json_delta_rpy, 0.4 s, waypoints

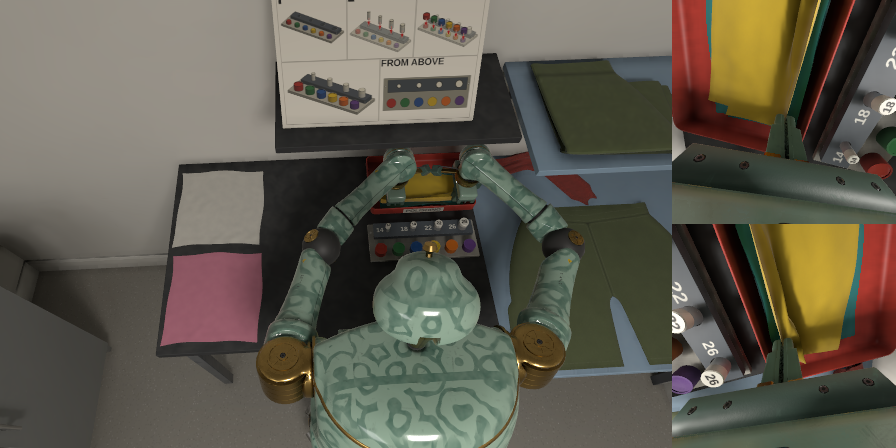R 634 -239 40, 11 0 -99, 99 -1 11, 2. L 636 -45 41, 10 -1 -99, -99 0 -10, 2. Base. Camera -40 157 1197, 46 -3 -89, -6 -100 0

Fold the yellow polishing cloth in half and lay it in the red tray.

{"right": {"position": {"x": -2.6, "y": 0.1, "z": 0.0}, "rotation": {"roll": -0.1, "pitch": 1.7, "yaw": 0.0}, "grip": 0.00}, "left": {"position": {"x": -2.0, "y": 0.1, "z": 0.0}, "rotation": {"roll": 0.1, "pitch": 1.6, "yaw": 0.0}, "grip": 0.01}, "base": {"forward": 0.2, "left": -0.1, "turn_left": 0.0}}
